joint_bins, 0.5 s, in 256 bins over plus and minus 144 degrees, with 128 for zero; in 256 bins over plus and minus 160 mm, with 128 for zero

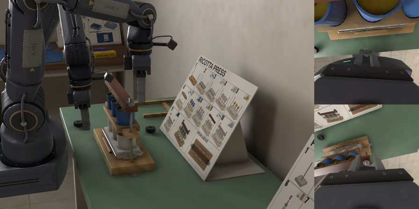R joints 4 6 19 106 -22 74 32, 377 -209 234, -1 0 -100, -18 -98 0, 40. L joints -31 35 31 125 -42 49 84, 243 -39 98, 7 -2 -100, -18 -98 0, 21. Torso joints 479. Base. Camera 61 -1455 645, 26 91 -32, 96 -28 0

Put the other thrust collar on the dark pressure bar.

134 132 123 123 127 125 119 93 136 114 134 120 141 143 110 28 128 128 128 128
